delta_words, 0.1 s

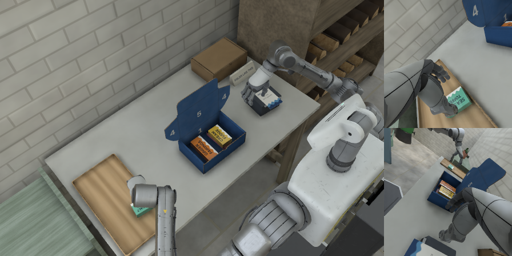R 232 1220 1047, 0 100 0, -84 0 -54, 60, tips 12 13 134, 24 89 135, 6 89 135, -12 90 131. L -244 1283 625, 0 100 1, 49 1 -87, 71, tips 11 -7 134, 25 -95 136, 7 -95 135, -12 -95 131. Base. Camera 2173, -4 81 59, 100 4 0

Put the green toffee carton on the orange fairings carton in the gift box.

R right 0t500500501i500499501m500500500r500500500 L left 7 down 2 near 9 ccw 3 open 1t500500500i500500500m500499500r500499500 B500500500
